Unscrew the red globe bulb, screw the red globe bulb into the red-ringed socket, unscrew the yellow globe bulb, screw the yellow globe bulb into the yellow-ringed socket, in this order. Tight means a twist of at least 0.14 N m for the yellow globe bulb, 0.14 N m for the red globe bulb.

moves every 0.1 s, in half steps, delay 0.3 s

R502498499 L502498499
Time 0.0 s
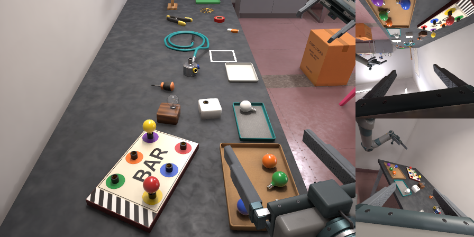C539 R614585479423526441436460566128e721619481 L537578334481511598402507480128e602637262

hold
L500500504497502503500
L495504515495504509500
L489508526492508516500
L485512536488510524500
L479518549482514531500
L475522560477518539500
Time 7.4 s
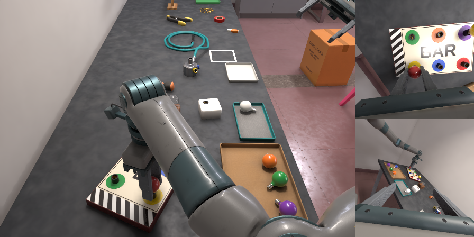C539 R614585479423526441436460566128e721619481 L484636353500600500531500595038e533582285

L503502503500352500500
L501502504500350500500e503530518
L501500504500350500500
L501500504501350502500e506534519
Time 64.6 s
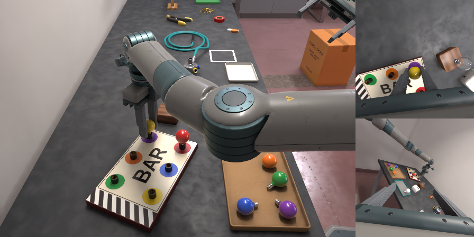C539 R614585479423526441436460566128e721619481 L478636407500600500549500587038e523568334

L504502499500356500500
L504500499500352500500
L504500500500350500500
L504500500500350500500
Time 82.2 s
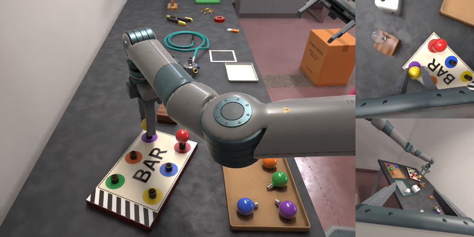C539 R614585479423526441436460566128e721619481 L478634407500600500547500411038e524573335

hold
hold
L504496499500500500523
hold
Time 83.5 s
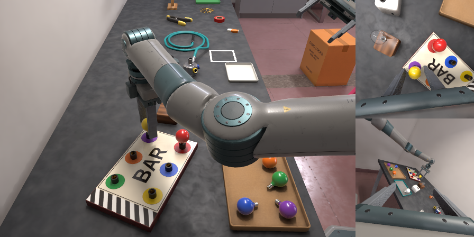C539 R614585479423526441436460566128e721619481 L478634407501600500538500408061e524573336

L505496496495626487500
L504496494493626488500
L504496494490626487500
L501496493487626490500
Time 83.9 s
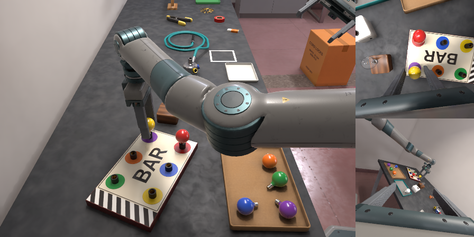C539 R614585479423526441436460566128e721619481 L478634407509600497476499403061e525571341

L500494494486626493500
L500496494485626495500
L498494494484626498500
L498496494485626500500
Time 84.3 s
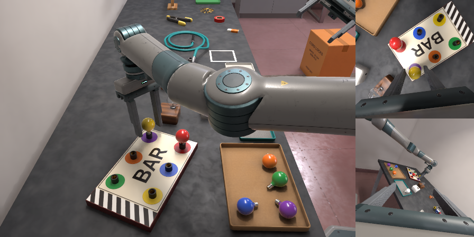C539 R614585479423526441436460566128e721619481 L478634406510598485419500442061e526568350

L497496497484624502500
L495498498484624504500
L494498502485624506500
L494496502487626510500
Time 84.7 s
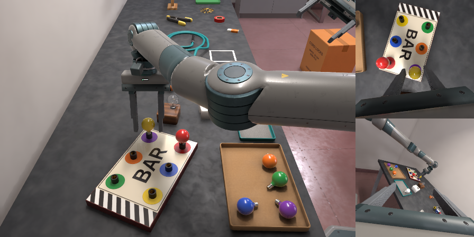C539 R614585479423526441436460566128e721619481 L478634406497597474400499509061e526566351

L497496503489626511500
L498496505492626512500
L498498505494624513500
L499498509497624514500
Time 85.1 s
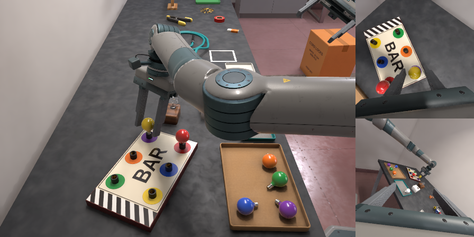C539 R614585480423526441436460566128e721619481 L476634406475594476430499571061e524565342

L501498508500624515500
L506496509503616514500
L506494509504602511500
L507494506504578509500
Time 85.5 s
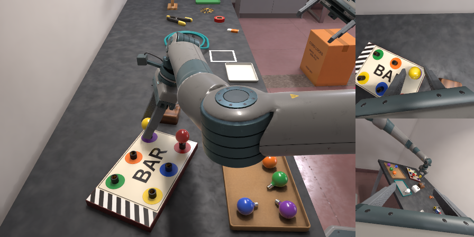C539 R614585479423526441436460566128e721619481 L475634407457590497493500600061e522564326

L504496505502552506500
L503496503503528503470
hold
hold
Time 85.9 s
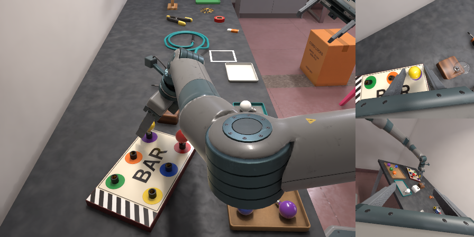C539 R614585479423526441436460566128e721619481 L476633408457587524550500587061e523563310

hold
L502496499500500500500
hold
L502496499500492500504
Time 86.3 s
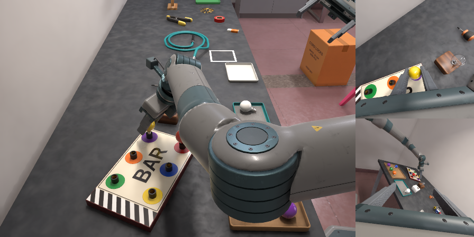C539 R614585479423526441436460566128e721619481 L476633409460586530560500580038e524563306

L501496497500476500500
L500496496500456500500
L500496494500436500500
L500496494500422500500
L501496493500414500500
L501496493501410502500
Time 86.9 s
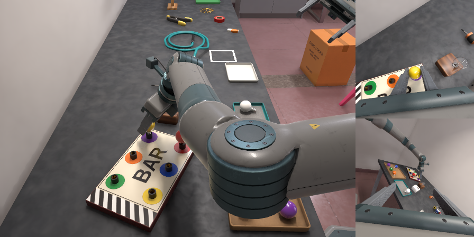C539 R614585479423526441436460566128e721619481 L475633408457587525551500586038e523563308

L503496492501408502500e501506605
L505496491501416502500
L505494491501428502500
L506494493500448500500
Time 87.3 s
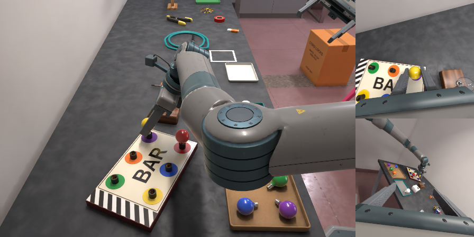C539 R614585479423526441436460566128e721619481 L475633407450587504508500600038e522565321

L505490496500470500500
L503490497
L504490499
hold
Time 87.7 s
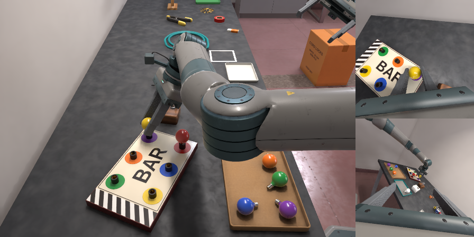C539 R614585480423526441436460566128e721619481 L475633406453587484467500594038e523566333

L502494499
hold
hold
L501486497
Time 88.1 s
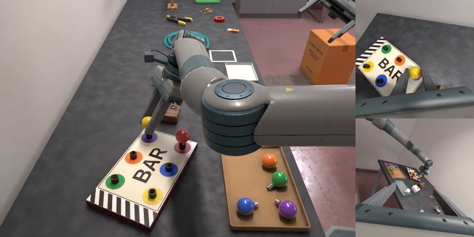C539 R614585479423526441436460566128e721619481 L476632406454587481461500592038e523565335

L501472493
L505462474
L508460451
L512466422
L512474400500498500500
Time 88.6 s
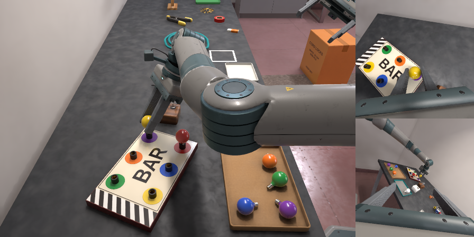C539 R614585479423526441436460566128e721619481 L475630406454587481461500592038e523565335

L513484387
L514490380
L516494379
L515496377
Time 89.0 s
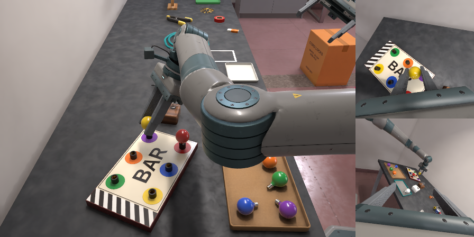C539 R614585479423526441436460566128e721619481 L477625396453586481461499592038e522562324

L515500377
L516502379
L515508388
L515514403
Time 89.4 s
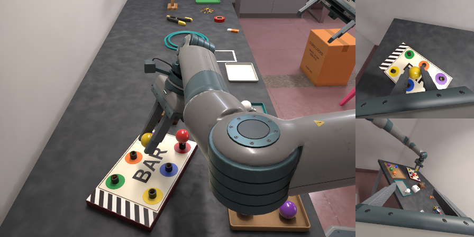C539 R614585479423526441436460566128e721619481 L479624376453586481461499592038e524561305

L511522431
L507524458
L504520479
L503512492
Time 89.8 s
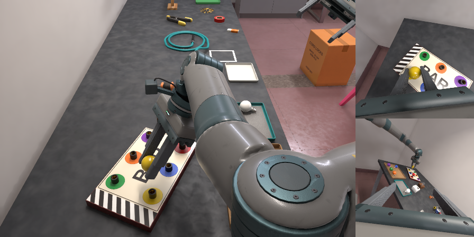C539 R614585479423526441436460566128e721619481 L481626358454586481461499592038e528559287

hold
hold
hold
L504498499
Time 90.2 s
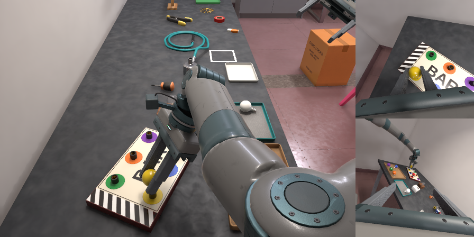C539 R614585479423526441436460566128e721619481 L481629353454587480461500592038e530559283

L504500500
L504504500
L504508500
L504510499
L504512499
